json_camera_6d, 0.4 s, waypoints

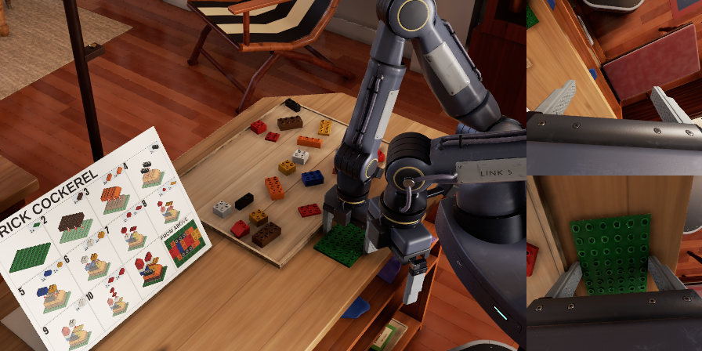R 188 142 1516, -1 77 63, 79 39 -47, 95. L 208 154 1099, -1 77 64, 38 59 -71, 110. Base. Camera 1084, 1 -77 -64
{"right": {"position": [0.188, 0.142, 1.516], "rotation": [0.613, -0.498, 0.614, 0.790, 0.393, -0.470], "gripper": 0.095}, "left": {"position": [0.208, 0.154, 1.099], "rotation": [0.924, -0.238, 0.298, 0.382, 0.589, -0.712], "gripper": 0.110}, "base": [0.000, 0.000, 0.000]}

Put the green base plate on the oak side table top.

{"right": {"position": [0.188, 0.142, 1.516], "rotation": [0.613, -0.498, 0.613, 0.790, 0.392, -0.471], "gripper": 0.110}, "left": {"position": [0.208, 0.154, 1.099], "rotation": [0.924, -0.237, 0.299, 0.382, 0.590, -0.712], "gripper": 0.110}, "base": [0.000, 0.000, 0.001]}
